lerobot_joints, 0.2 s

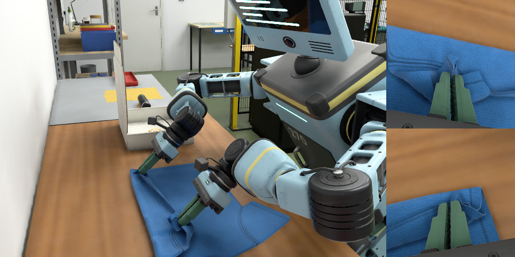R joints 115 40 -93 119 -145 79 -95, 586 -149 34, 72 0 -70, 0 -100 0, 3. L joints 121 42 -101 129 -145 83 -86, 533 151 38, 71 0 -70, -1 -100 0, 4. Torso joints 315. Base. Camera 721 897 561, -26 -90 -35, -96 27 0
{"right_j1.pos": 114.9, "right_j2.pos": 40.2, "right_j3.pos": -93.1, "right_j4.pos": 118.7, "right_j5.pos": -145.3, "right_j6.pos": 79.2, "right_j7.pos": -94.5, "right_grip.pos": 3, "left_j1.pos": 121.0, "left_j2.pos": 42.3, "left_j3.pos": -100.6, "left_j4.pos": 129.5, "left_j5.pos": -144.9, "left_j6.pos": 82.6, "left_j7.pos": -85.7, "left_grip.pos": 4, "t1.pos": 314.7, "forward.pos": 0.0, "left.pos": 0.0, "turn_left.pos": 0.0}

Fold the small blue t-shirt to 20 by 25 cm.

{"right_j1.pos": 114.8, "right_j2.pos": 39.9, "right_j3.pos": -93.1, "right_j4.pos": 117.7, "right_j5.pos": -145.3, "right_j6.pos": 78.6, "right_j7.pos": -95.0, "right_grip.pos": 2, "left_j1.pos": 120.8, "left_j2.pos": 42.0, "left_j3.pos": -100.6, "left_j4.pos": 128.0, "left_j5.pos": -144.8, "left_j6.pos": 81.6, "left_j7.pos": -86.5, "left_grip.pos": 0, "t1.pos": 314.7, "forward.pos": 0.0, "left.pos": 0.0, "turn_left.pos": 0.0}
